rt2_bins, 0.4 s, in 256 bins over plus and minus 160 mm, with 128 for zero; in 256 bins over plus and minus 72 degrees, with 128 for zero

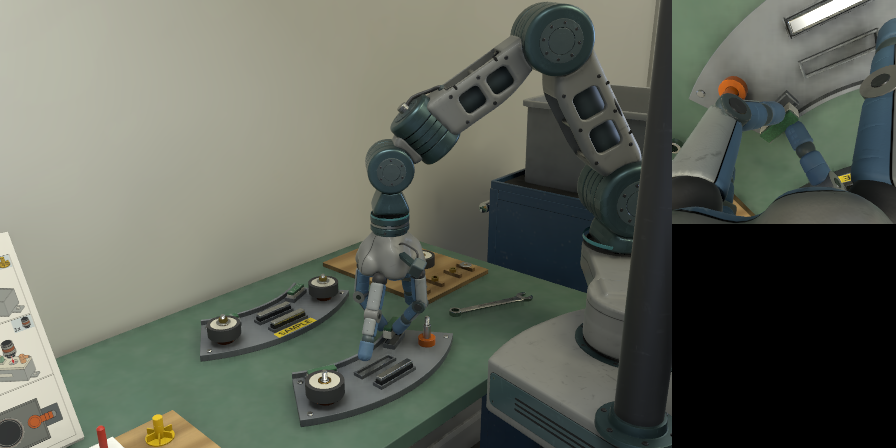R 366 191 51, 0 0 -100, 84 54 0, 8, tips 0 -12 157, 108 0 151, 0 15 157, -97 0 156. Camera -448 787 582, 80 -49 -34, -53 -85 -4

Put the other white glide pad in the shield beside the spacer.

0 126 126 123 128 128 129 255 128 128 128 128 128 128 128 128 128 128 128 128
